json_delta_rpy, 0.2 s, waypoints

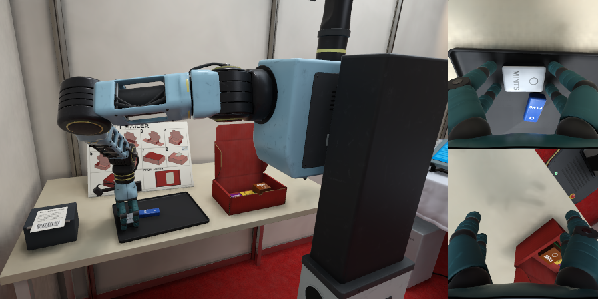R 365 -250 906, 0 0 -100, -71 71 0, 112, tips 18 -66 131, 19 66 131, -19 66 131, -19 -66 131. L 402 423 802, 0 -1 -100, 100 8 0, 69, tips 19 41 131, 19 -44 131, -19 -42 131, -19 42 131. Base. Camera -403 460 1273, 87 -40 -28, -41 -91 4

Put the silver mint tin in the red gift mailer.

{"right": {"position": {"x": 0.2, "y": -0.2, "z": -0.2}, "rotation": {"roll": 0.1, "pitch": 0.0, "yaw": 0.0}, "thumb": {"thumb_x": 0.0, "thumb_y": 0.1, "thumb_z": 0.0}, "index": {"index_x": 0.0, "index_y": -0.1, "index_z": 0.1}, "middle": {"middle_x": 0.0, "middle_y": -0.6, "middle_z": 0.1}, "ring": {"ring_x": 0.0, "ring_y": 0.1, "ring_z": 0.1}}, "left": {"position": {"x": -0.1, "y": 0.1, "z": -1.5}, "rotation": {"roll": 0.1, "pitch": -0.1, "yaw": 0.0}, "grip": 0.55, "thumb": {"thumb_x": 0.0, "thumb_y": -5.0, "thumb_z": 0.0}, "index": {"index_x": 0.0, "index_y": 4.0, "index_z": 0.0}, "middle": {"middle_x": 0.0, "middle_y": 5.0, "middle_z": 0.0}, "ring": {"ring_x": 0.0, "ring_y": -5.0, "ring_z": 0.0}}, "base": {"forward": -0.1, "left": 0.0, "turn_left": 0.0}}
